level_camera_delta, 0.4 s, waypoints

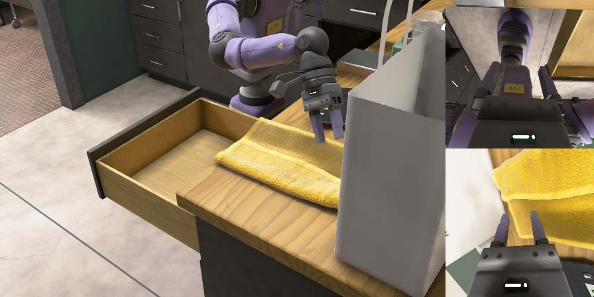R 166 517 773, 12 78 -61, -59 55 59, 37. L 194 459 1228, 0 100 0, -72 0 -69, 68. Camera 1478, -4 57 82, 100 7 0

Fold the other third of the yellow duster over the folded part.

R446501582538536478500 L500500500500500500500
